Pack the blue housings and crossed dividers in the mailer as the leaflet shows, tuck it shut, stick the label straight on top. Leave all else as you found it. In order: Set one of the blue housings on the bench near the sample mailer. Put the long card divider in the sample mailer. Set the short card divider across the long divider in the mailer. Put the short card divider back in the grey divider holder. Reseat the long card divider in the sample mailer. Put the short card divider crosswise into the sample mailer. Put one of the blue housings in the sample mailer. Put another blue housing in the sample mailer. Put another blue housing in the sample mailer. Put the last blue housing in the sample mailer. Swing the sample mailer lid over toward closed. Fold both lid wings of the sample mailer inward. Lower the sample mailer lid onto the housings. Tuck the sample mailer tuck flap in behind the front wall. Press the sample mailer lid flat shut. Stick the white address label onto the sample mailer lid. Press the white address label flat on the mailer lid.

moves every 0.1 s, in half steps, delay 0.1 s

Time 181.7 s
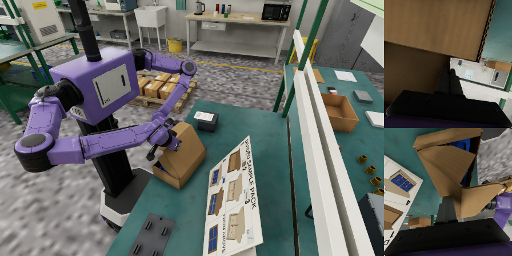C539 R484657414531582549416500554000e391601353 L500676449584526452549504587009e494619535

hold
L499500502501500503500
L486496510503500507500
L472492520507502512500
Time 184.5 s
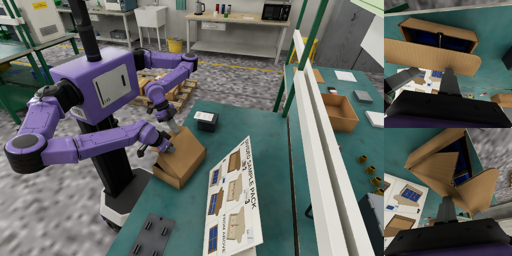C539 R478664416545582535438501578000e385600351 L480659441541587474554500584000e496606530

R491510503502520501500 L486520507
hold
L496504502
hold
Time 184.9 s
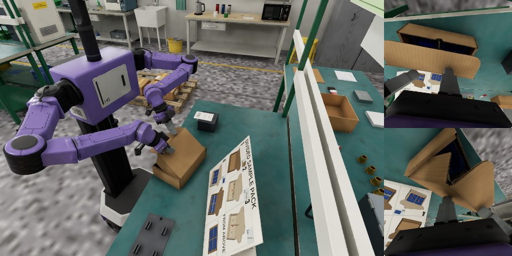C539 R477666416549582531446500584000e385601351 L478662442541587474554500584000e496608530

hold
L499500502
hold
hold
hold
L497498501
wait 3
R496500502499500502500 L488512507
R495500504 L481526511499500497500
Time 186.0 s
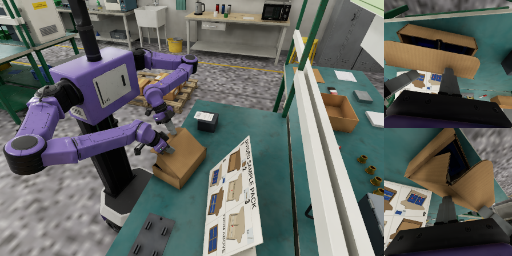C539 R477666416549582531446500584000e385601351 L477662443541587474554500584000e496608530

L475536517
R495500504 L475538517
R497500501 L477534516e496524499
L482532512
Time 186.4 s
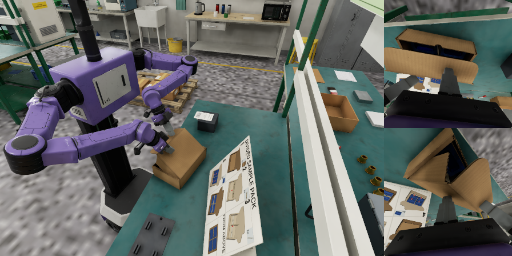C539 R476666417548582530446500584000e385601351 L474667445542587473554500584000e496610530

R500502500 L487528508
L492526504
R499504502 L499522502
R496504502 L504522498
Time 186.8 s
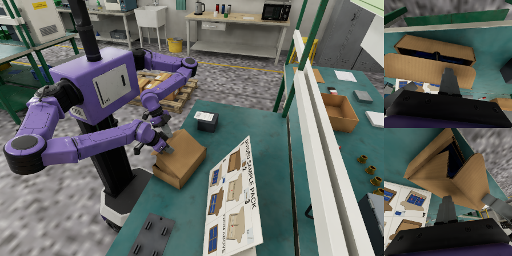C539 R476667417548582530446500584000e385601351 L472671446542587473554500584000e495613530

R496506502 L508518496
R497506501 L512516493
R499506502 L512514493
R499506502 L514514493
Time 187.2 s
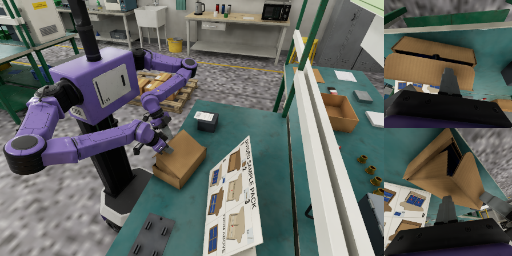C539 R476667417548582530446500584000e385601351 L472674446542587473554500584000e495614530

L514514493
R499504502 L516512491
R500504500 L513510492
L512508493
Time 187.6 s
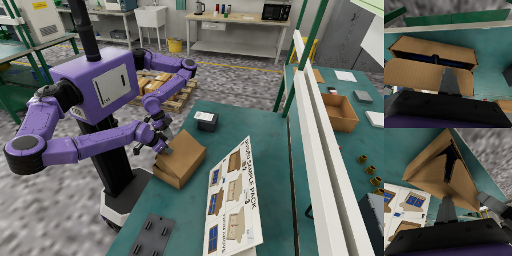C539 R475668418548582530446500584000e385601351 L474676445542587474554500584000e495615530

R497508501 L508510496
R496512502 L504512498
R495516504 L503516499
R492520504 L500520500e496518502
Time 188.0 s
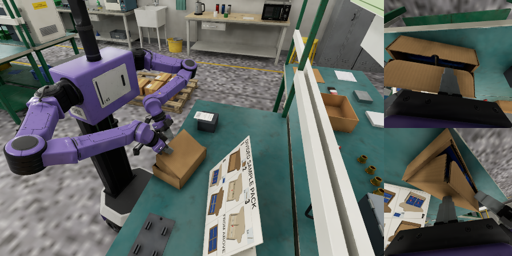C539 R475668418548582530446500584000e385602351 L474677445542587474554500584000e495615529

R492522504 L499524502
R492522504 L499524502
R495516504 L499518502
hold
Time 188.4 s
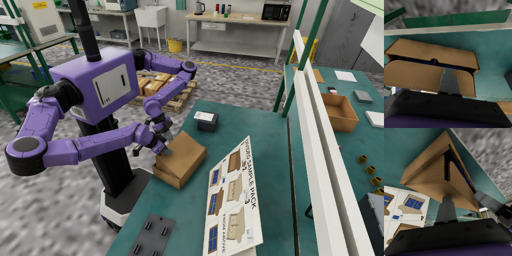C539 R474671419548582530446500584000e385603351 L474680445542587474554500584000e494618530

R499506502
hold
hold
hold
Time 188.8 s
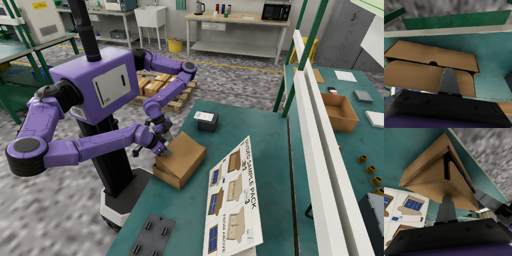C539 R473672419548582530446500584000e385603351 L473681445542587474554500584000e494618530

R499510502 L504506498498500499500
R498516503502500501500 L502512497
R497520505
R497522505 L503506499
R497522505 L499486509498500499500
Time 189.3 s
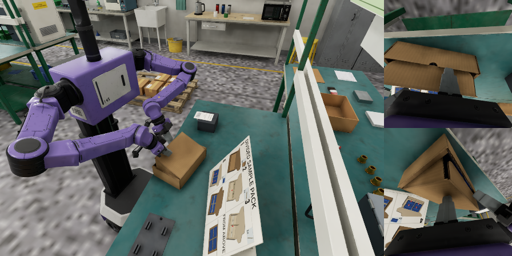C539 R473674419548582531446500584000e385604351 L473683445542587473554500584000e494619530

R496524507 L494468520
R494528508 L489446531
R493534510 L493436536496502499530e504472541
R492536512 L521438526491506503500e500472569
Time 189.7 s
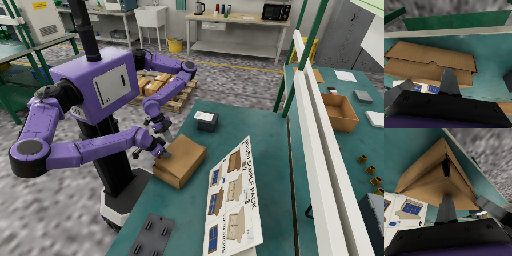C539 R472677420548582531446500584000e385606351 L472678448542586473554500584000e495616533

R492536512 L564446512482510505500e491474600
R492532512 L609456495476514508500e483474623
R493530510 L639464489466518511500e469478633
L648468509451512516500
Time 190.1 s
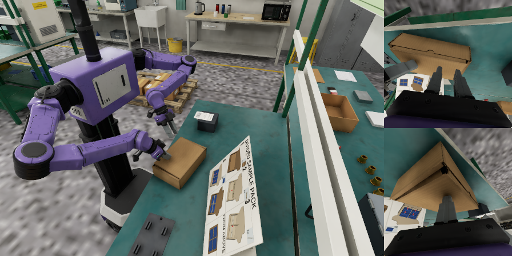C539 R471682421548582531446500584000e386608352 L481670450538585464558509581030e493612548

R498510503 L641472541438504521500
R499488502 L609478589426490525500
R499466502500502500536e492492497 L573484628421478529500
R503446495499508504500 L534490655420468533500
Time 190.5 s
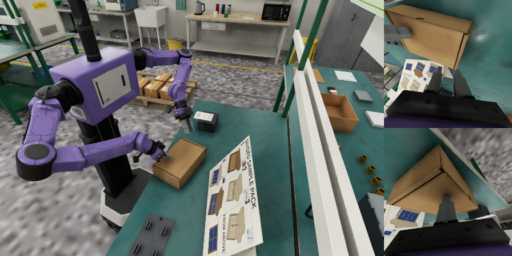C539 R471684422548582531446499584000e386608352 L500667456528574439556539573030e480609575

R504436486501518510500 L509494664423462533500
R509446475501530517500 L494498654434462531500
R514464468501540524500 L483504638442466529500
R516478465500548529500 L477508622448470528500
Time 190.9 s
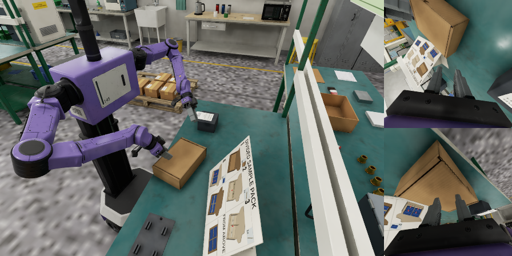C539 R471675420546584527455497589036e387604351 L503666479532552421534572561030e455601595

R520486458500556533500 L476516626444464530500e360506549
R520486451498566539500 L478522639438456531500e371498535
R521486447498572542500 L481536648434442531500e385502522
R519484446498578547500 L487550650435432526500e401522511
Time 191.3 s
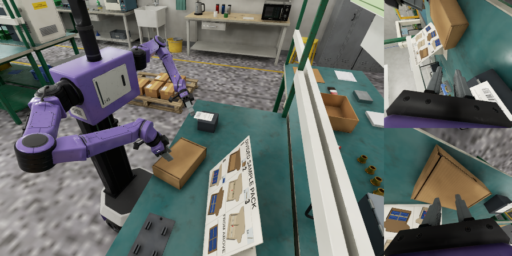C539 R474673414537592514483491598036e393599354 L500668498540534415512590541030e435601601

R519484446500578548500 L493570630441424521500e413556505
R521482447500578548500 L497580602451424516500e421584496
R520482451500574543500 L496574567466436511500
R517484456499566538500 L495558540478454507500
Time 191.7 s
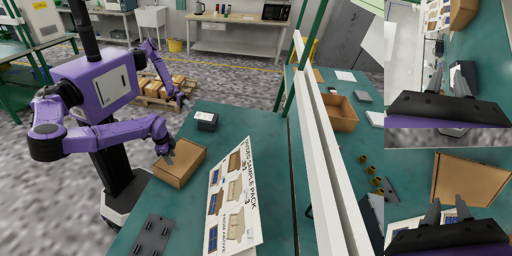C539 R477670406517599503526492596036e402593359 L499678518568515428492599513030e423611602

R512488467499552531500 L494536520488472507500
R508490477498536521500 L496520509
R504494486498520513500
hold
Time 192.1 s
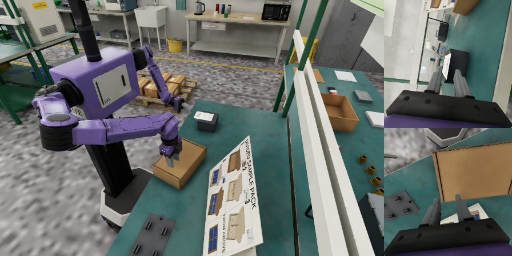C539 R479669401501600500551499586036e408589363 L498684521578512439487599504030e419616600

R499498497501504503500 L500502500500500500500
R500500500
hold
hold
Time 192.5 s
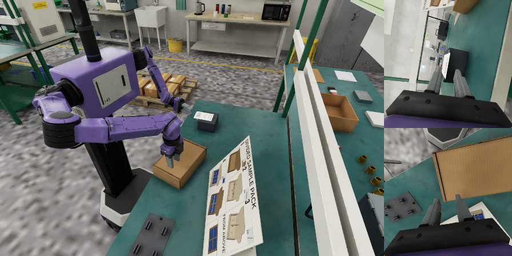C539 R479668400499600500554500584036e408589363 L498684521578512439487599504030e419617600

R500500500 L512500489
Re499510497 L526502479
L538502468
L545502465502500501500e517538489
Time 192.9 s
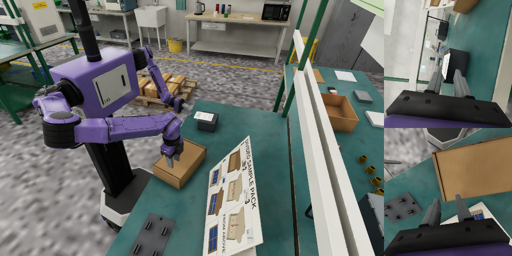C539 R479668400499600500554500584036e408590363 L500684520578512439487599504030e421619600

L541502467
L535502473502500501490
L522502481
hold
